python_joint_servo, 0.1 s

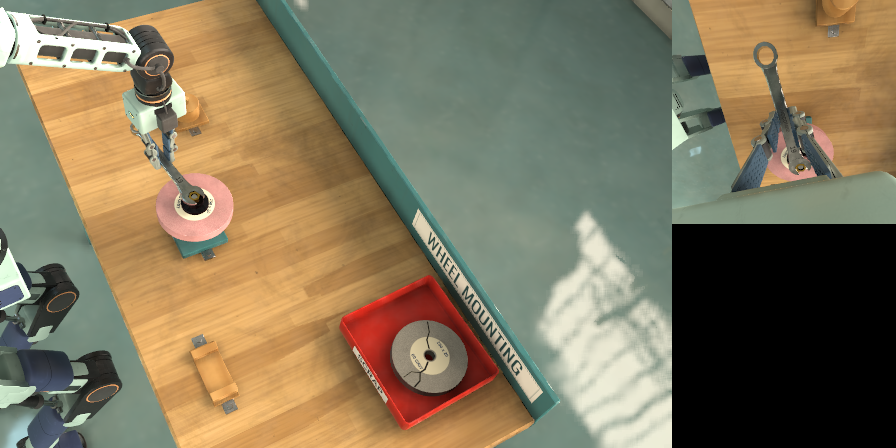R joints 23 6 22 113 -3 60 -96, 425 -18 142, 1 0 -100, 99 11 1, 18. Torso joints 283. Camera 108 -882 1324, 38 40 -83, 84 -53 13
arm.servo_j([0.401, 0.110, 0.380, 1.977, -0.046, 1.056, -1.678])
arm.gripper.move(0.018)
torso.move(0.283)

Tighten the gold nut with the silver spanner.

arm.servo_j([0.378, 0.160, 0.369, 1.916, -0.066, 1.071, -1.519])
arm.gripper.move(0.000)
